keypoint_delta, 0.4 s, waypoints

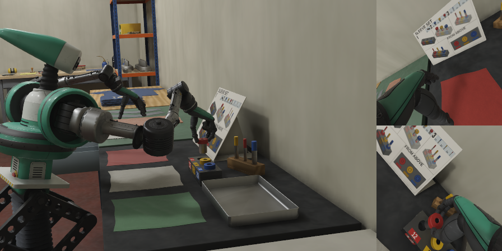R 38 392 1758, -1 100 0, 89 1 46, 34, tips 15 22 124, 24 71 126, 6 70 125, -10 43 56, -22 41 51. L -269 341 2075, -1 100 0, -87 -1 -50, 96, tips 15 12 123, 21 -106 124, 4 -106 125, -13 -107 122, -28 -104 102. Base. Camera 526, -1 19 98, 100 5 0

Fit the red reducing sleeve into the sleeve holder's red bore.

R492502506513500507487500493t503532490i498484495m500486495r500500500l501499501 L500499500 B500500500
